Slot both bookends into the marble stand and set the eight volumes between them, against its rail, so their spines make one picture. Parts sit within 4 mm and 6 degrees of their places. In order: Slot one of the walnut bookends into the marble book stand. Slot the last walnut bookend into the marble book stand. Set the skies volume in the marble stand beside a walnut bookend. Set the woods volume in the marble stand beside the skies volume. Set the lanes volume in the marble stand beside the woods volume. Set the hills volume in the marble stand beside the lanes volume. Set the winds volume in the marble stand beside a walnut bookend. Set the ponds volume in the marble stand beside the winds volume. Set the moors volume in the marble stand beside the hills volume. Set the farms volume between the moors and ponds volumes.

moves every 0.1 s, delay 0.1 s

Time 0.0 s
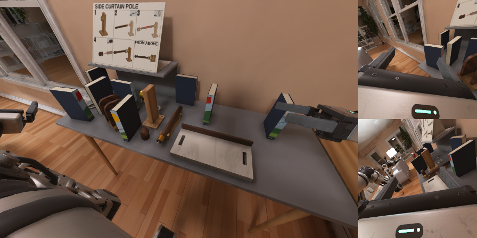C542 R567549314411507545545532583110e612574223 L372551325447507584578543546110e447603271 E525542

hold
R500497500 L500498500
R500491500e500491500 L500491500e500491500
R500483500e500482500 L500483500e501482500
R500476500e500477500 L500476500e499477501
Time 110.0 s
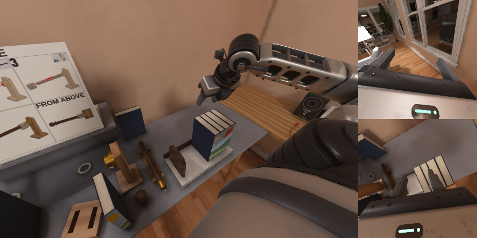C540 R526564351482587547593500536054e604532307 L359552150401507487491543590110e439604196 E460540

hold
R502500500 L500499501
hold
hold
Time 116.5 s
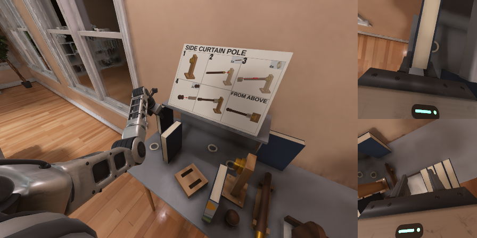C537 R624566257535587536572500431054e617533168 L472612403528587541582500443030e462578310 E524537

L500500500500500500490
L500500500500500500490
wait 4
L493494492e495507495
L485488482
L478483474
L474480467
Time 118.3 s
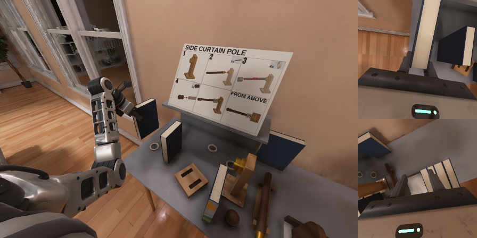C537 R624566257535587536572500431054e617533167 L450588371532587537575500434030e436589299 E524537

L506449486501515499500e441464511
L510445484501517499500e451458513
L515449482501519499500e465459513
L522458480502520499500e478466512
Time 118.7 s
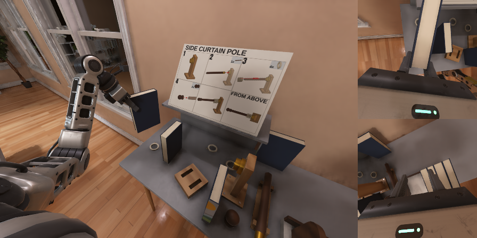C537 R624566257535587536572500431054e617533167 L453568364540587528558499418030e416573304 E524537

L528466479501519499500e489473511
L533474478501520498500e493477509
L536481477501520498500e494479507
L538487477501520498500e495480507
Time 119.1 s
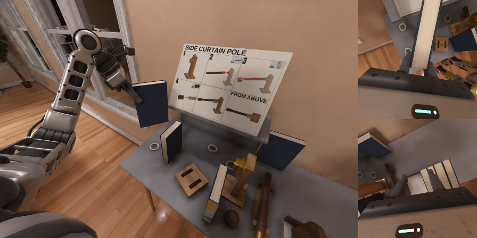C537 R624566257535587536572500431054e617533167 L466557355546587515532499405030e413562308 E524537

L539488477501520499500e499479509
L540488476501520498500e504479511
L540488476501520498500e507479512
L540489476500520498500e511480513
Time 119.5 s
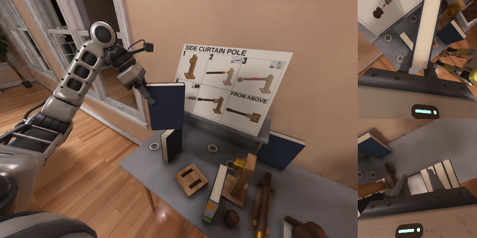C537 R624566257535587536572500431054e617533167 L482553346548587501503500400030e414553313 E524537

L539488477500520498500e513479513
L535489479500518498500e514480512
L528491483500514498500e514484510
L518493489500509498500e509491506
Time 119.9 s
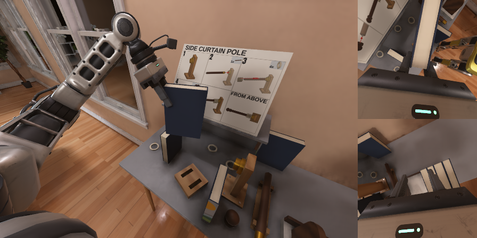C537 R624566257535587536572500431054e617533168 L497550336547588487475499403030e421545319 E524537

L508495496
hold
hold
L500498500500500498500
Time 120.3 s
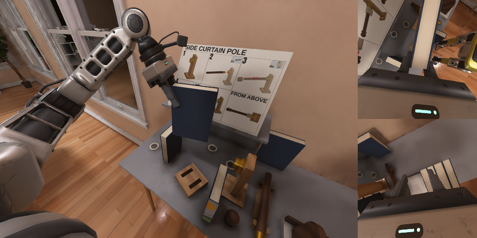C537 R624565257535587536572500431054e617533167 L501549335547587485470500405030e422544319 E524537

B500500497
L500498499 B499500489
B498500478
B498500467
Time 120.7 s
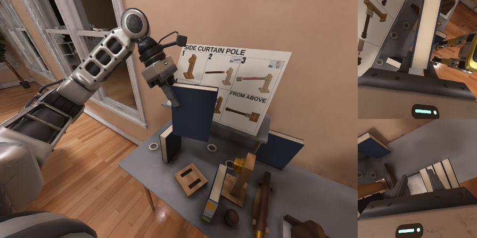C537 R624565257535587536572500431054e617533167 L501549335547587485470500405030e422544319 E524537

R500500498 B498500457
L501498500 B497500447
B496500439
R501500499 L501498499 B496500433
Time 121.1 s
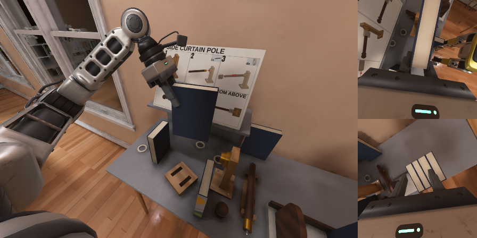C537 R624565257535587536572500431054e615533164 L501549335547587485470500405030e424544321 E524537

R501500499 B495501427
B495501423
B495500420
B495500420
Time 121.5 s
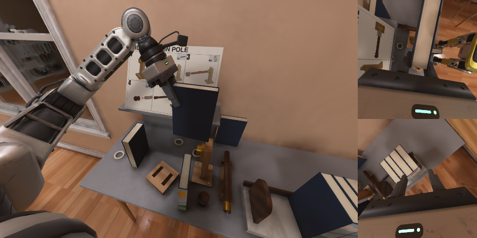C537 R624565257535587536572500431054e615533163 L501549335547587485470500405030e425544321 E524537

B495500420
B495501422
B496501426
B496500431
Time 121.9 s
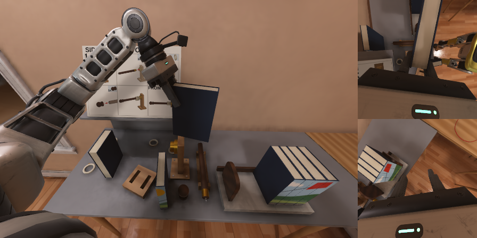C537 R624566257534587536572500431054e615533164 L501549335547587485470500405030e425544321 E524537

B496500438
B497500446
B497500455
B498500464
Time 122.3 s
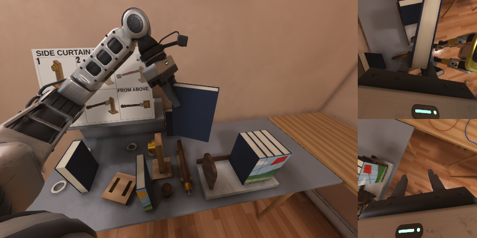C537 R624565257534587536572500431054e616533167 L501549335547587485470500405030e422544319 E524537

L499498500 B499500475
R499500501 B499500486
hold
hold
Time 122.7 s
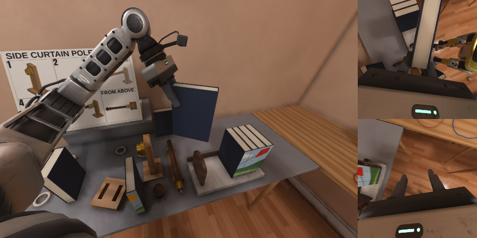C537 R624566257534587536572500431054e616533167 L501549335547587485470500405030e422544319 E524537

L499498500
hold
hold
hold
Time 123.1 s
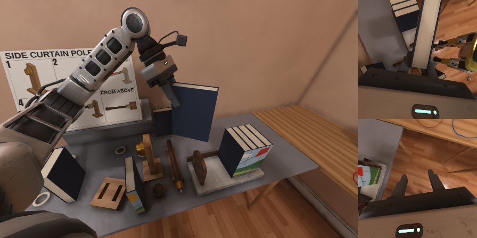C537 R624566257535587536572500431054e617533167 L501549335547587485470500405030e422544319 E524537

L509500499500505499500e508495504
L519502499500511499500e515493507
L527507500500515499500e524498509
L531512500500517499500e531504509
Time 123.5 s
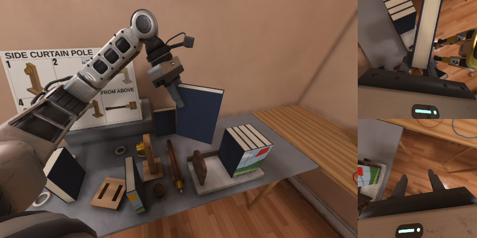C537 R624565257535587536572500431054e617533167 L507550335545587479458500409030e428542322 E524537

L532517499500519499500e534506508
L531519499500520499500e534506506
L529520499499520499500e535504505
L527521500499519499500
